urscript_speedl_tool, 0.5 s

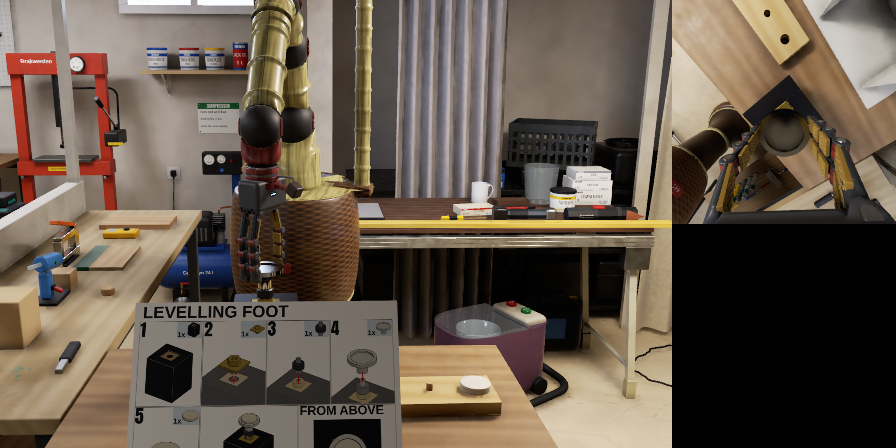R -141 426 1339, 0 100 1, -54 1 -84, 74. Camera 666, 0 25 97, 100 0 0

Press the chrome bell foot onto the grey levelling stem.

speedl(in_tool([-0.002, -0.003, 0.027, -0.01, 0.00, 0.00]), a=5)
rq_move(135)
